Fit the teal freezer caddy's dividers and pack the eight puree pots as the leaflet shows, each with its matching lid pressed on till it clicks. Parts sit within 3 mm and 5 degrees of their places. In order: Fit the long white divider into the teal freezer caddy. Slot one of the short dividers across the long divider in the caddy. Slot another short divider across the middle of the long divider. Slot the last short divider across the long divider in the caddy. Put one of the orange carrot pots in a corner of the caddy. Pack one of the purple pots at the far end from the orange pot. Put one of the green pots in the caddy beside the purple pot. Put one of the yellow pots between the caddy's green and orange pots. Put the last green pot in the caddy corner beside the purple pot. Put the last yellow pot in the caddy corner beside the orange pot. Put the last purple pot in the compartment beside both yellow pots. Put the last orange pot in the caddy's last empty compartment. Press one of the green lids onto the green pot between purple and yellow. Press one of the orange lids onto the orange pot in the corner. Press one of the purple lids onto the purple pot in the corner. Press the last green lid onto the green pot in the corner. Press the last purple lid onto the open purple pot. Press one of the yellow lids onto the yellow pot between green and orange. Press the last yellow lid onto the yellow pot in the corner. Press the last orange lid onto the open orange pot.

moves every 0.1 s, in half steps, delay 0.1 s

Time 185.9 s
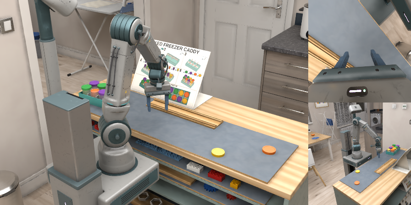C526 R498708644500600500402500483069e468594582

R583512415
R584514414
R584514414
R584514412498500501500
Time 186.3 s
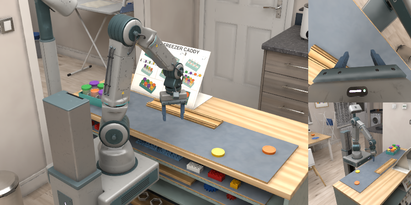C526 R515711626500600501402500483069e469594579

R583512415
R583512415e542508472
R584512414
R584512414
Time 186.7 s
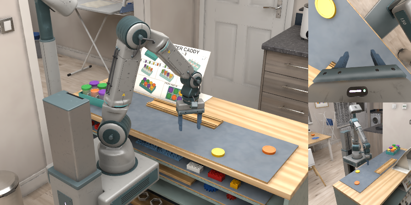C526 R532713608500600500402500483069e477595573

R585512416
R583512415
R580512419500500500500
R566512431
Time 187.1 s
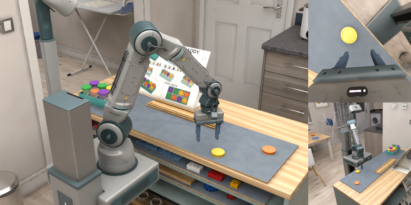C526 R549716591499600500402500483069e488599567

R548508450
R525504473
R509500491
hold
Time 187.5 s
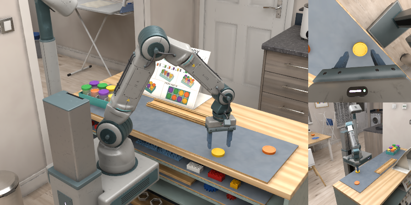C526 R556717584499600500402499482069e492601564

hold
R500500500
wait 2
R497516499
R496532500
